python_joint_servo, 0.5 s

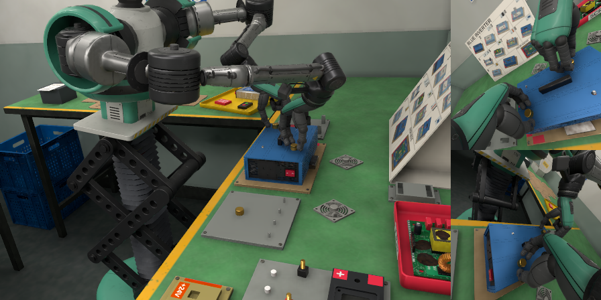R joints 92 24 -94 69 125 -85 -97, 487 -41 92, 0 0 -100, -74 67 0, 27, tips 15 26 125, 24 67 125, 7 68 125, -10 40 66, -21 39 60. L joints 102 44 -110 135 44 -88 110, 402 96 90, 1 1 -100, -97 -23 -1, 27, tips 15 -26 124, 24 -68 125, 6 -68 125, -10 -40 66, -21 -39 59. Torso joints 242. Base. Camera 681 -938 492, -36 84 -41, 93 36 -8
right.servo_j([1.603, 0.412, -1.639, 1.199, 2.175, -1.490, -1.685])
right.gripper.move(0.027)
right.move_thumb(0.015, 0.026, 0.125)
right.move_index(0.024, 0.067, 0.125)
right.move_middle(0.007, 0.068, 0.125)
right.move_ring(-0.010, 0.040, 0.066)
right.move_little(-0.021, 0.039, 0.060)
left.servo_j([1.781, 0.765, -1.920, 2.359, 0.775, -1.535, 1.927])
left.gripper.move(0.027)
left.move_thumb(0.015, -0.026, 0.124)
left.move_index(0.024, -0.068, 0.125)
left.move_middle(0.006, -0.068, 0.125)
left.move_ring(-0.010, -0.040, 0.066)
left.move_little(-0.021, -0.039, 0.059)
torso.move(0.242)
base.move(0.000, 0.000, 0.000)

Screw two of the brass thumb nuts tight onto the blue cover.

right.servo_j([1.638, 0.100, -1.721, 0.895, 2.020, -1.924, -2.437])
right.move_middle(0.007, 0.067, 0.125)
right.move_ring(-0.010, 0.041, 0.066)
right.move_little(-0.021, 0.039, 0.059)
left.servo_j([1.829, 0.439, -1.919, 2.061, 1.268, -1.855, 2.711])
left.move_thumb(0.016, -0.026, 0.124)
left.move_middle(0.005, -0.068, 0.125)
left.move_ring(-0.010, -0.040, 0.065)
